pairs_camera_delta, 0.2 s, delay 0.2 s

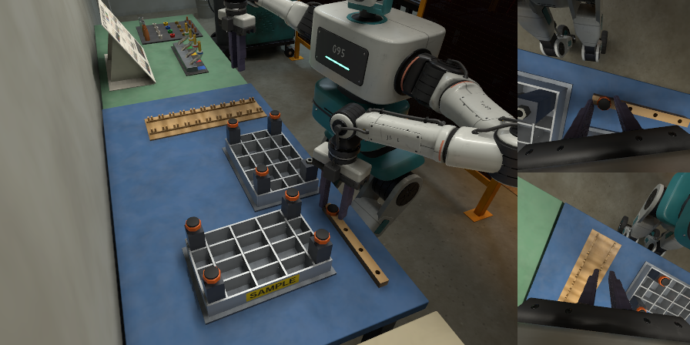R -68 -354 1185, 0 77 64, 65 48 -58, 24. L 189 90 912, 1 76 65, 70 46 -55, 48. Base. Camera 687, 0 -76 -64

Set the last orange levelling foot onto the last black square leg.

R: position x=+0 y=+0 z=+0 | L: grip=-48 | base forward=+0 left=+0 turn_left=+0.0
